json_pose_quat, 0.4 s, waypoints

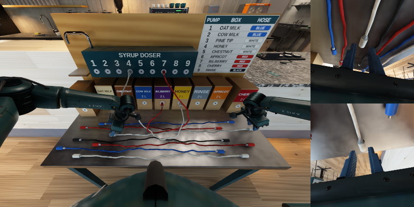R 457 -530 839, 2 -51 -86, 100 7 -2, 26. L 421 218 842, -3 49 -87, -100 -8 -1, 26. Base. Head 0 41. Camera 113 0 1303, 75 0 -66, 0 -100 0
{"right": {"position": [0.457, -0.530, 0.839], "rotation": [0.187, 0.655, 0.708, -0.186], "gripper": 0.026}, "left": {"position": [0.421, 0.218, 0.842], "rotation": [0.178, -0.711, 0.655, 0.184], "gripper": 0.026}, "base": [0.000, 0.000, 0.000], "head": [0.001, 0.721]}

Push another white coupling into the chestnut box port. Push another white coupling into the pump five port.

{"right": {"position": [0.458, -0.529, 0.816], "rotation": [0.185, 0.661, 0.702, -0.188]}, "left": {"position": [0.420, 0.217, 0.816], "rotation": [0.181, -0.699, 0.667, 0.181]}}
